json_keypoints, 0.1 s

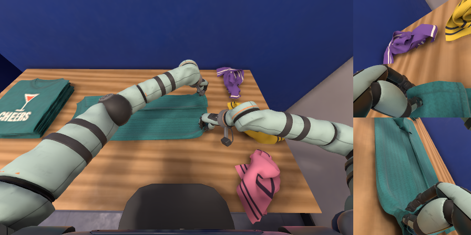R 401 -122 864, 0 0 -100, 69 72 0, 0, tips 14 38 102, 18 48 105, 2 43 102. L 602 -124 864, 0 0 -100, -71 71 0, 0, tips 15 -37 102, 18 -49 105, 6 -49 105. Base. Head 0 48. Camera 148 -2 1335, 55 0 -83, 0 -100 0
{"right": {"points": [401.6, -122.3, 984.1, 394.4, -129.5, 864.1, 408.3, -115.0, 864.1], "thumb": [13.8, 38.2, 102.0], "index": [17.8, 48.4, 105.3], "middle": [2.0, 42.7, 102.5]}, "left": {"points": [601.8, -123.9, 984.2, 594.9, -116.9, 864.1, 609.0, -131.1, 864.2], "thumb": [14.6, -37.1, 101.8], "index": [17.6, -49.4, 105.0], "middle": [6.2, -48.7, 104.9]}, "base": [0.0, 0.0, 0.000], "head": [0.000, 0.837]}

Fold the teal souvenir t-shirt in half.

{"right": {"points": [400.8, -119.7, 999.1, 393.6, -126.9, 879.1, 407.4, -112.4, 879.1], "thumb": [18.7, 69.2, 80.8], "index": [16.2, 21.3, 90.1], "middle": [4.0, 34.7, 97.9]}, "left": {"points": [603.4, -121.7, 998.8, 596.2, -114.8, 878.8, 610.3, -128.9, 878.8], "thumb": [18.7, -67.7, 81.6], "index": [16.3, -23.8, 90.8], "middle": [4.2, -36.1, 98.2]}, "base": [0.0, -0.2, 0.000]}
